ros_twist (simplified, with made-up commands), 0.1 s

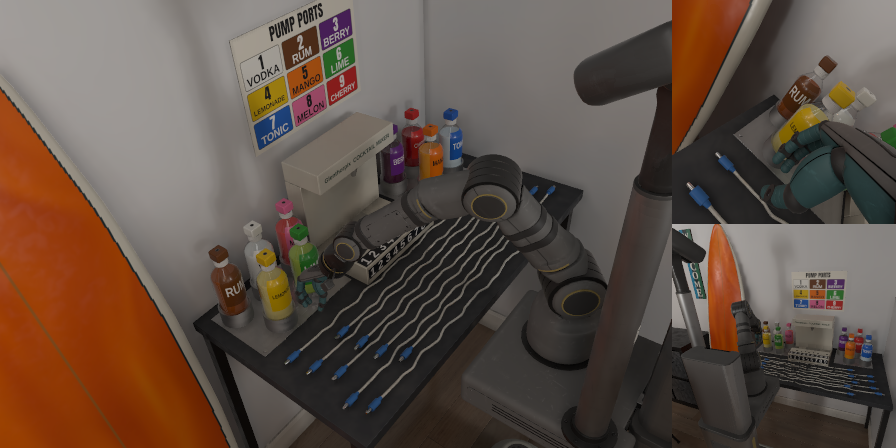R 525 220 153, -6 16 -98, 100 9 -5, 24, tips 13 21 105, 20 58 105, 5 58 105. Base. Camera -172 797 1072, 56 -55 -62, -75 -65 -11

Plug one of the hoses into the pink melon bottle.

twist: {linear: {x: 0.052, y: 0.117, z: -0.141}, angular: {x: -0.10, y: -0.12, z: -0.18}}
gripper: {position: 0.024}
thumb: {thumb_x: 0.000, thumb_y: 0.000, thumb_z: 0.000}
index: {index_x: 0.000, index_y: 0.000, index_z: 0.000}
middle: {middle_x: 0.000, middle_y: 0.000, middle_z: 0.000}
cmd_vel: {linear: {x: 0.000, y: 0.000}, angular: {z: 0.00}}
